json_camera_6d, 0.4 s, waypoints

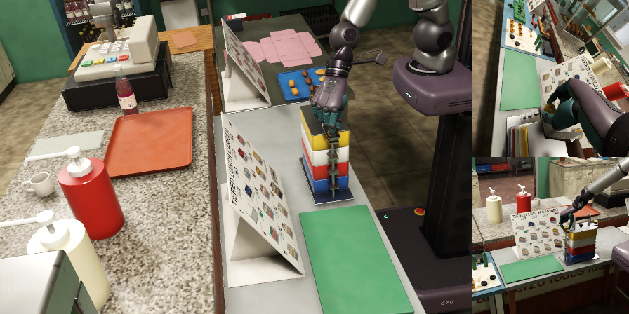R 260 -72 1149, 14 81 56, -51 55 -67, 9, tips 15 30 124, 16 63 124, 7 45 63, -10 43 56, -22 42 51. Base. Camera 872, -13 -82 -56
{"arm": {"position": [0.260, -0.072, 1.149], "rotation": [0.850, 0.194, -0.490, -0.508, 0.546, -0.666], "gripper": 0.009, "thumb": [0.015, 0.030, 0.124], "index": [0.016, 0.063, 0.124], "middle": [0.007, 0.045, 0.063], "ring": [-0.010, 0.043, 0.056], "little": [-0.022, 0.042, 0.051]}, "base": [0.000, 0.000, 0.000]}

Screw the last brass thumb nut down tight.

{"arm": {"position": [0.254, -0.074, 1.153], "rotation": [0.902, 0.138, -0.410, -0.413, 0.561, -0.718], "gripper": 0.011, "thumb": [0.016, 0.027, 0.124], "index": [0.016, 0.065, 0.124], "middle": [0.007, 0.043, 0.064], "ring": [-0.011, 0.044, 0.055], "little": [-0.021, 0.042, 0.051]}, "base": [0.000, 0.000, 0.000]}
